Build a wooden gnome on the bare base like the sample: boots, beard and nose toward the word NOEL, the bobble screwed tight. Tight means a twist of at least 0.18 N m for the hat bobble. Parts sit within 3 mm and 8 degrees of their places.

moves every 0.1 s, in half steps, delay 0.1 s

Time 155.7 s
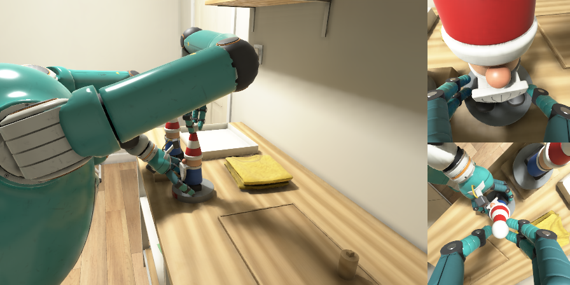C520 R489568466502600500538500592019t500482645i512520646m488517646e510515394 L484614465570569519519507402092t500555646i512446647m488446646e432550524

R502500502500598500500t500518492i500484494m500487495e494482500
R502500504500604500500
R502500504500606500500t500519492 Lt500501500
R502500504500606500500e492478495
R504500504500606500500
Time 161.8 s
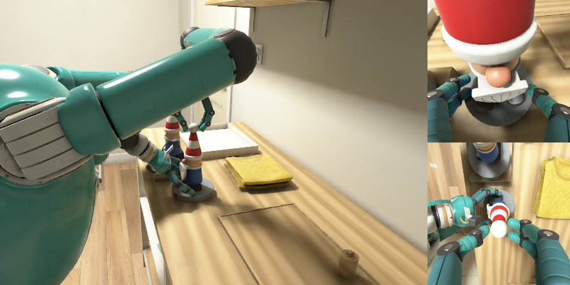C520 R489568466501600500590499544029t500476646i512523647m488523646e509512394 L484614465570569519520507402092t500555645i512446647m488446647e432550524

R502500500500394502500t500505500i500496500m500496500
R502500502500408500500i500495500
R502502502500430500500t500505500i500499500m500496500
R502502500500462500500t500504500i500501500m500496500 Lt500501501
R502500500500496500500t500501499i500499499m500499500
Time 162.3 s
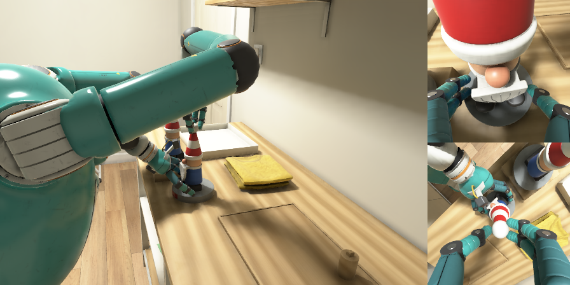C520 R489568466501600500528500596022t500481646i512521647m488519646e510516394 L484614465570569520520508402092t500555645i512446647m488446647e432550524

R502500500500530500500t500507497i500492498m500496499
R502502502498556500500t500514494i500486496m500490497e494484500
R502502502498582500500t500519492i500483495m500486495
R500500502500600500500i500485495
R502500502500608500500t500519492
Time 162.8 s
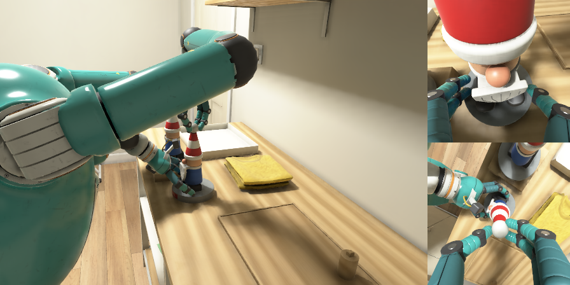C520 R489568466501600499569500572018t500483645i512518646m488517646e509514394 L484614465570569519520507402092t500555646i512446647m488446647e432550524

R502500502500610500500
R502500502500610500500e492478497
R504500502500610500500
R504500502500610500500
R506500502500610500500
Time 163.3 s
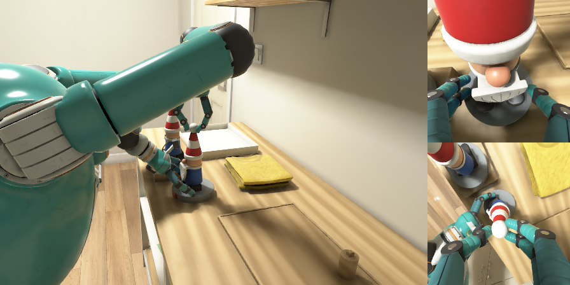C520 R489568466501600500598499478018t500482645i512518646m488516646e508509394 L484614465570569519519507402092t500555646i512446647m488446647e432550524

R506500502498610500500e488474497
R506500502498610500500
R506500500498610498500
R506500500500610498500
R506500500500610500500
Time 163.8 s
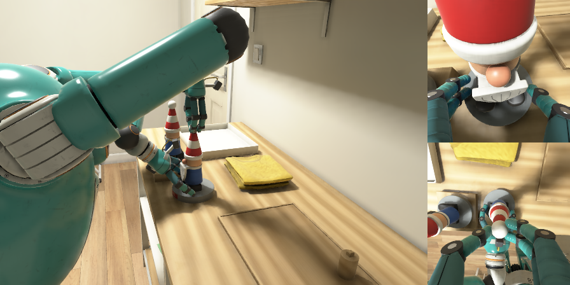C520 R489568467501600499531499405018t500482645i512518646m488516646e505503394 L484614465570569519520508402092t500555646i512446647m488446647e432550524

R506500498500610500500e484472497
R506500498498610500500
R504500498498608500500
R504500496500608500500
R504500496500610500500
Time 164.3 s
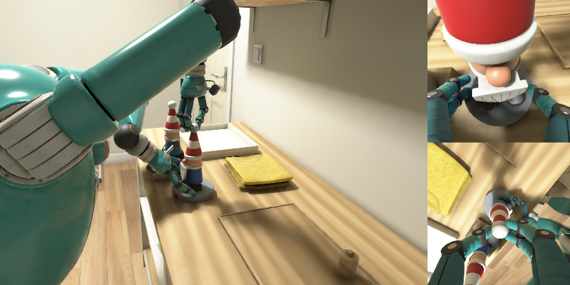C520 R490569467501600500435501424018t500482645i512518646m488517646e501497394 L484614465570569519519507402093t500556646i512446647m488446647e432550524

R502500496498610500500e476470500
R502500496498608500500 Lt500499500
R500500496498610500500 Lm500497500
R500502496500610502500
R500502498500608502500 Lt500498500
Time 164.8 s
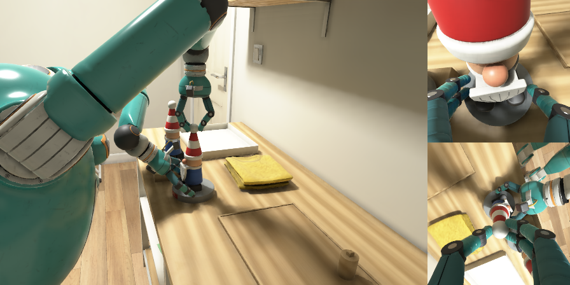C520 R490569466502600499402502518018t500483645i512518646m488517646e495490394 L484614465570569520519509402093t500556646i512446647m488446646e433550523

R498500498498608500500
R498500498498610500500e461470509
R496502500500606500500 Lm500498500
R498500500500586500500
R498500502500560502500t500517492 Lt500498500
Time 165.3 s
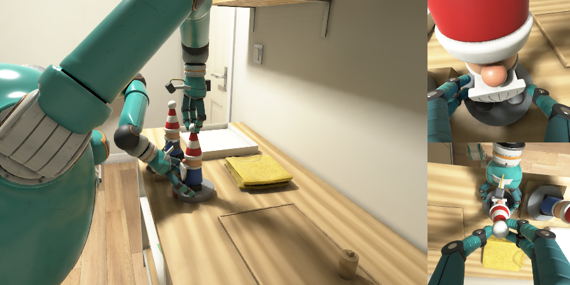C520 R490569465502600499462501592018t500483645i512518646m488517646e486483396 L484614465569569520519509402093t500556645i512446647m488445646e433550523

R498500502500534500500 Lm500499500
R498500502500516500500
hold
Lt500498500
Lm500500501
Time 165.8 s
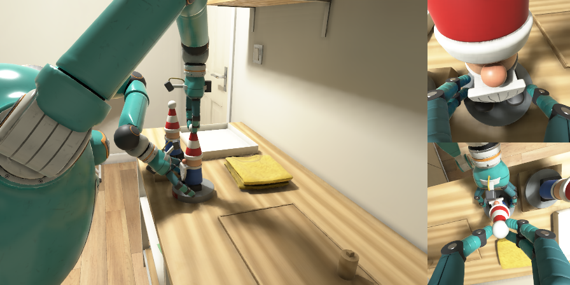C520 R490569465501600499484501599018t500483645i512518646m488517646e483481397 L484614465569569520519509402093t500556645i512446647m488445646e433550523

hold
Rt500514494i500489496m500490496
R500500502500498500500t500505498i500496499m500497499 Lm500500501
R500500502500494500500t500499500i500501500m500501500 Lt500497500m500501501
R500500502500480500500t500498500i500502500m500502500
R500500502500464500500t500497500i500503500m500503500
R500500502500436500500i500503500m500503500
R502502500500410500500t500498500i500502500 Lt500497501
